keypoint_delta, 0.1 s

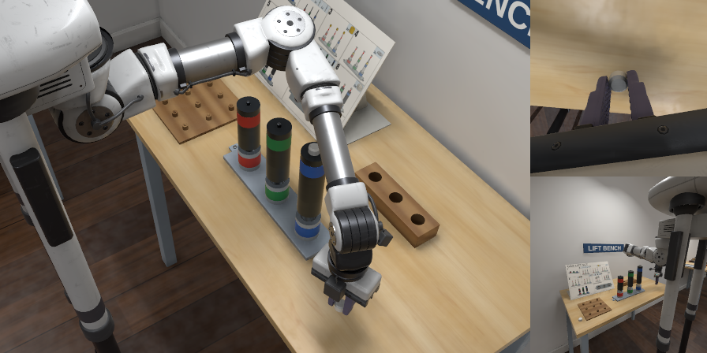R 143 1006 575, 0 100 0, 79 0 -61, 21. Base. Camera 1074, 0 75 66, 100 0 0

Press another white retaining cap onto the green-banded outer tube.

R473466531516499488483499513 B500500500
